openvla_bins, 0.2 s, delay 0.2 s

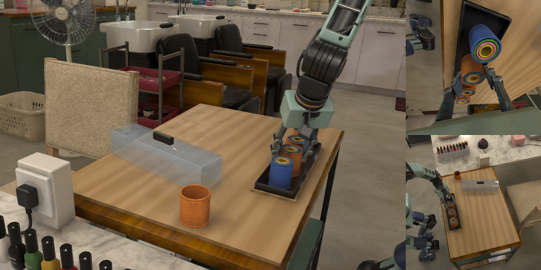R 211 44 930, -6 65 76, -100 -2 -6, 56. Base. Camera 443, 4 -93 -37

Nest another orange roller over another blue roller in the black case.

128 128 128 128 128 128 128 128 128 128
